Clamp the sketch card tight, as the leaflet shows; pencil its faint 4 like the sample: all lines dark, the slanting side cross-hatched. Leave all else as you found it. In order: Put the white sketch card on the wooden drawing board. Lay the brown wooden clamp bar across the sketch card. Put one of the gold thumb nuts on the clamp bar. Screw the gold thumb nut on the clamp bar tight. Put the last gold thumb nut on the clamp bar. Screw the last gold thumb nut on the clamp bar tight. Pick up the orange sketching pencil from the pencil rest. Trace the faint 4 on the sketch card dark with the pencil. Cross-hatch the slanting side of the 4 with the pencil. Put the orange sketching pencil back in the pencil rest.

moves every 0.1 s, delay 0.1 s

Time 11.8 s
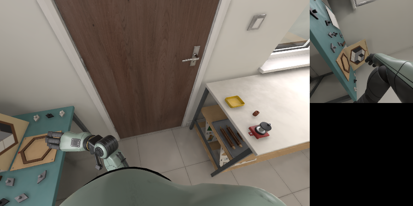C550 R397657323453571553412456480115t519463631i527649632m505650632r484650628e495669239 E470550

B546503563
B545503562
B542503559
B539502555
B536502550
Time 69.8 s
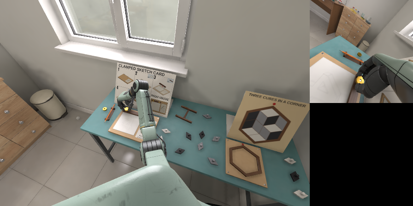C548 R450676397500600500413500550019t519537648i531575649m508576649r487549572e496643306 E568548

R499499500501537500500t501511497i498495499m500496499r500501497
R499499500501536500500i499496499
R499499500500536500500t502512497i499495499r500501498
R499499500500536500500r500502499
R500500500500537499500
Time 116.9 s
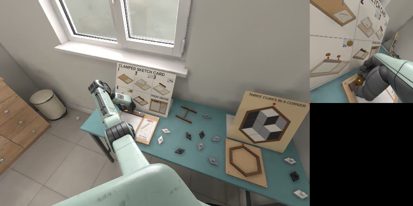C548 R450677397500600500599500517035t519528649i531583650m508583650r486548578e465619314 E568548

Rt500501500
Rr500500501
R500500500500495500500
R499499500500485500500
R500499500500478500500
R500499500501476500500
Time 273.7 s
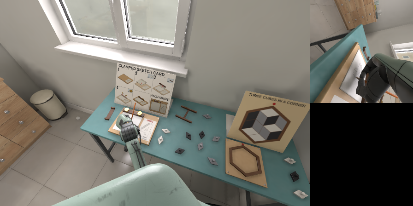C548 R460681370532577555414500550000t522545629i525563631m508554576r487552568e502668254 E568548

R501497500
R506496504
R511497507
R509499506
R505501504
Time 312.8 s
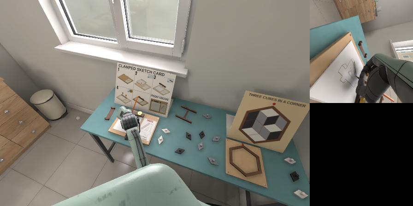C548 R458681385532577556414500550000t523546629i526563631m508554576r487552568e498665267 E568548

R497501505
R496500506
R496500506
R498498504
R500496500
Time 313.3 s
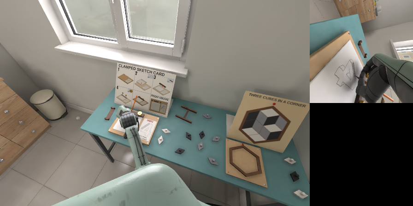C548 R457682387532577555414500550000t523546629i526563631m508554576r487552568e497664269 E568548

R504497495
R508499492
R506502494
R502504499
R498503503
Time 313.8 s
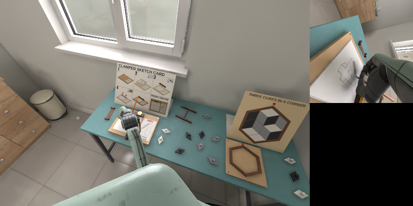C548 R459681385532577556414500550000t523546629i526563631m508554576r487552568e498665267 E568548

R496501505
R496500505
R496500505t503515494i504481483
R497498504
R500496501
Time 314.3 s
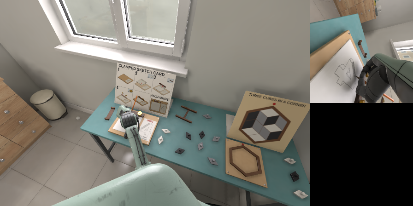C548 R457682388532577555414500550000t523546629i526563631m508554576r487552568e497664269 E568548

R505497496
R508499492
R506500493
hold
hold
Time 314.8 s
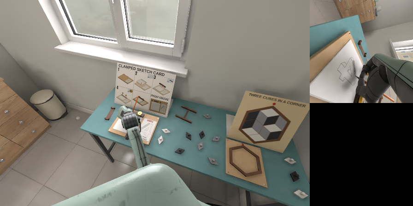C548 R459681385532577556414500550000t523546629i525563631m508554576r487552568e498665267 E568548

hold
hold
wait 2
R499500500
R498501499
R499502499
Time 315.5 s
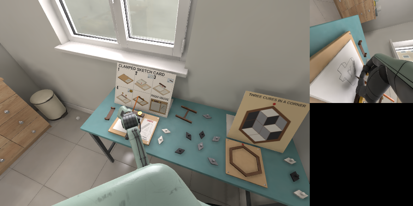C548 R459681385532577555414500550000t523546629i525563631m508554576r487552568e498665267 E568548

R500504500
R498503502
R497501505
R496501507
R496500506
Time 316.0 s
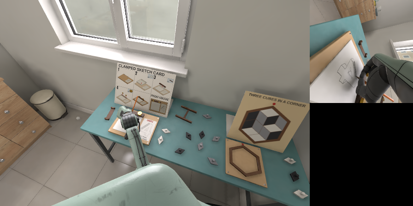C548 R458682387532577555414500550000t523546629i525563631m508554576r487552568e498665268 E568548

R497498504
R500497501
R504497496
R508499491
R506502493
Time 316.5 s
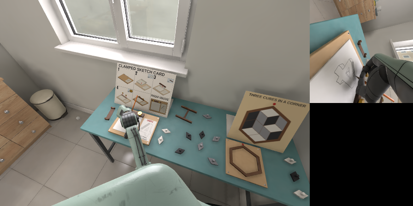C548 R458681386532577555414500550000t523546629i525563631m508554576r487552568e497664268 E568548

R502503498
R498503503
R496501506
R496501506
R496500506
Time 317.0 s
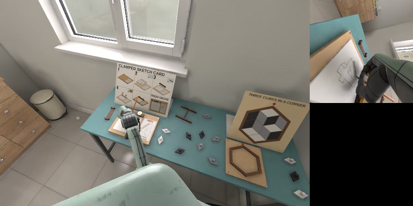C548 R458682387532577555414500550000t523546629i525563631m508554576r487552568e498665268 E568548

R497498504
R500497501
R505497495
R508499491
R505502494
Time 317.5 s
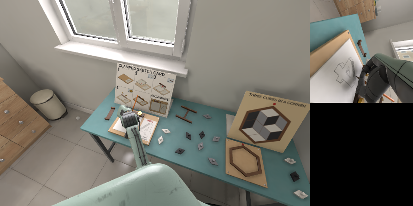C548 R459681386532577555414500550000t523546629i525563631m508554576r487552568e498664268 E568548

R501504499
R499503503
R497501505
R496501506
R496500506
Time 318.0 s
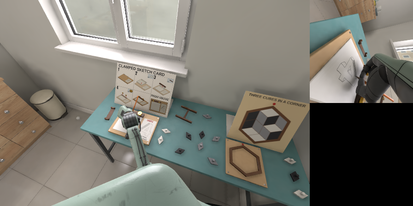C548 R459682387532577555414500550000t523546629i525563631m508554576r487552568e498665268 E568548

R497499504
R499497501
R504497495
R508498491
R506502494
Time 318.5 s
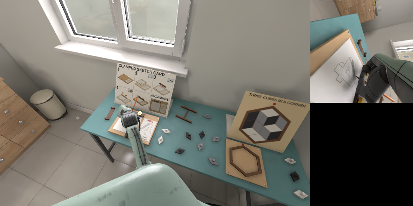C548 R459681387532577555414500550000t523546629i525563631m508554576r487552568e498664269 E568548

R502504499
R499503503
R497501505
R496501506
R496501506
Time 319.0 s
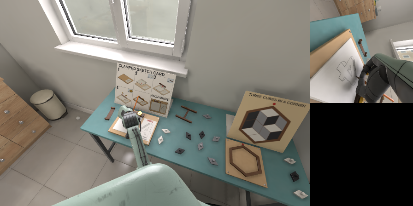C548 R459682387532577555414500550000t523546629i525563631m508554576r487552568e498665268 E568548

R497499504
R499497501
R504497495
R508498491
R506502494
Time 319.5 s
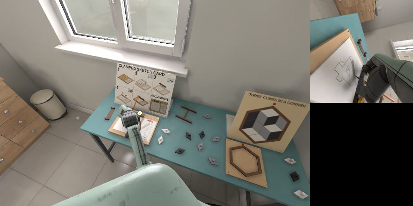C548 R460681387532577555414500550000t523546629i525563631m508554576r487552568e498664269 E568548

R502504499
R498503503
R497501505
R496501506
R496501506
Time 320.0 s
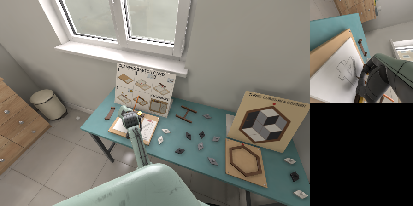C548 R460682388532577555414500550000t523545629i525563631m508554576r487552568e498665268 E568548

R497499504
R499497501
R504497496
R508498492
R506500493
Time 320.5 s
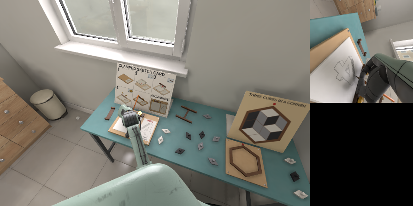C548 R460681387532577555414500550000t523546629i525563631m508554576r487552568e498664269 E568548

R502500498
hold
hold
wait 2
R501502500
R501503500
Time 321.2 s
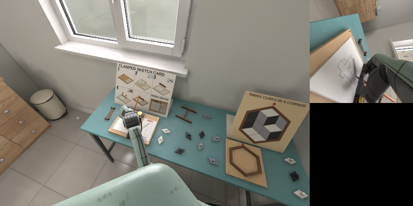C548 R461681386532577555414500550000t523546629i525563631m508554576r487552568e498665268 E568548

R499503502
R497501505
R495501507
R495501507
R498499504
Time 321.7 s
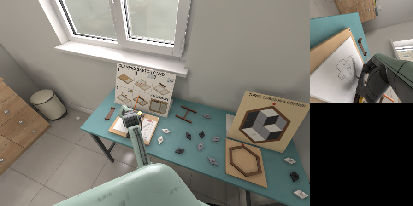C548 R460682388532577555414500550000t523545629i525563631m508554576r487552568e498664269 E568548

R500497500t503514494i505480482
R504497495
R508499491
R506501494
R502503499
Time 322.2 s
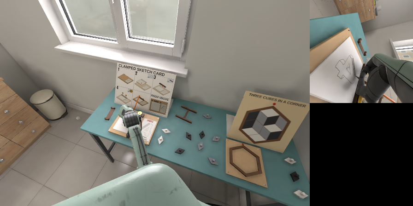C548 R461681387532577555414500550000t523545629i525563631m508554576r487552568e499665268 E568548

R498503503
R496501505
R496501506
R496501506
R497499504
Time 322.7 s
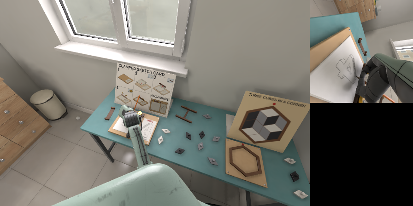C548 R460682389532577555414500550000t523545629i525563631m508554576r487552568e498664269 E568548

R500497501
R505497495
R508499491
R506501494
R502503499
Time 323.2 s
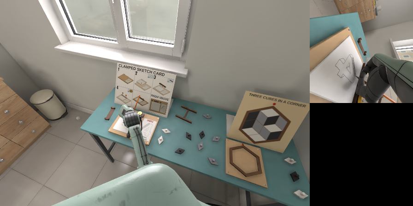C548 R461681387532577555414500550000t523545629i525563631m508554576r487552568e499665268 E568548

R498503503
R496501505
R495501506
R496501506
R498499504
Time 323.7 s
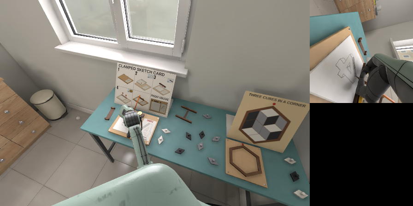C548 R461682389532577555414500550000t523545629i525563631m508554576r487552568e498664269 E568548

R500497501
R504497495
R508499491
R506502494
R501503499
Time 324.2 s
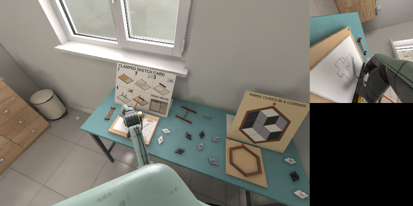C548 R462681388532577555414500550000t523545629i525563631m508554576r487552568e499665268 E568548

R498503503
R496501505
R496501506
R496501506t502514495
R497499504
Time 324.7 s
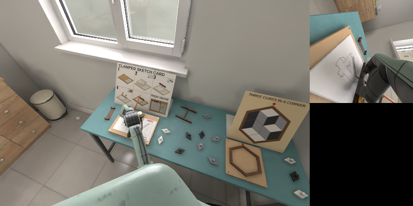C548 R461682389532577555414500550000t523545629i525563631m508554576r487552568e498664270 E568548

R500497501
R504497495
R508499491
R506502494
R502503499
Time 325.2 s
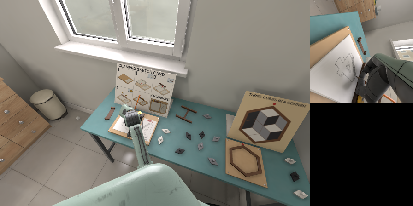C548 R462681388532577555414500550000t523545629i525563631m508554576r487552568e499665268 E568548

R498503503
R496502505
R495501506
R496501506
R497499504
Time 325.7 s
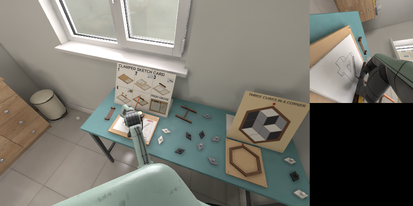C548 R461682389532577555414500550000t523545629i525563631m508554576r487552568e498664270 E568548

R499497501
R500497500
hold
R500499500
hold
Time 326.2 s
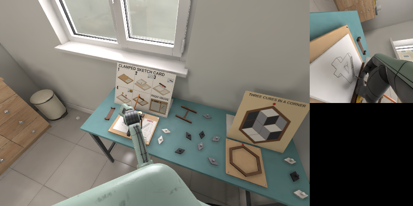C548 R461681390532577555414500550000t523545629i525563631m508554576r487552568e498664271 E568548

hold
R500496501
R500493502
R501494502
R501495501
hold
